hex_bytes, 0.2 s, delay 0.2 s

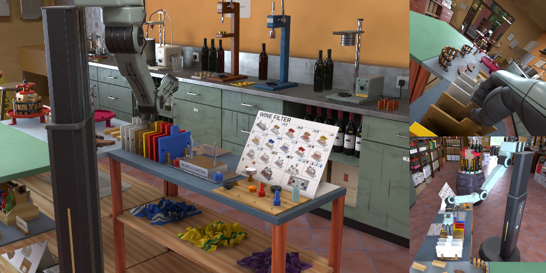R -282 612 2504, -8 99 9, -67 -12 73, 12, tips 19 41 149, 31 72 150, 8 72 150, -13 48 80. Base. Camera 763, 0 27 96, 100 1 0

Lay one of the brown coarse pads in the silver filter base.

800800800800800800FCF8008228008017C68018007CD800800800800800800800
